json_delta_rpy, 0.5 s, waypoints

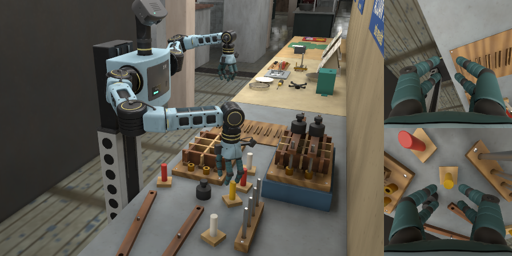R 534 -306 101, 0 0 -100, 66 -75 0, 38, tips 19 -27 131, 19 27 131, -19 27 131, -19 -27 131. L 272 499 217, 0 1 -100, 94 -35 0, 28, tips 18 22 131, 19 -22 131, -19 -22 131, -19 21 131. Base. Camera 797 -1253 693, -36 85 -39, 92 39 0

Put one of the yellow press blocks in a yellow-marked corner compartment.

{"right": {"position": {"x": 1.0, "y": -0.2, "z": -31.6}, "thumb": {"thumb_x": 0.0, "thumb_y": -0.1, "thumb_z": 0.0}, "index": {"index_x": 0.0, "index_y": 0.1, "index_z": -0.1}, "middle": {"middle_x": 0.0, "middle_y": 0.1, "middle_z": -0.1}, "ring": {"ring_x": 0.0, "ring_y": -0.1, "ring_z": -0.1}}, "left": {"position": {"x": 0.1, "y": -0.7, "z": 0.2}, "thumb": {"thumb_x": 0.0, "thumb_y": 0.4, "thumb_z": 0.0}, "index": {"index_x": 0.0, "index_y": 0.3, "index_z": -0.1}, "middle": {"middle_x": 0.0, "middle_y": 0.2, "middle_z": -0.1}, "ring": {"ring_x": 0.0, "ring_y": 0.1, "ring_z": 0.1}}}
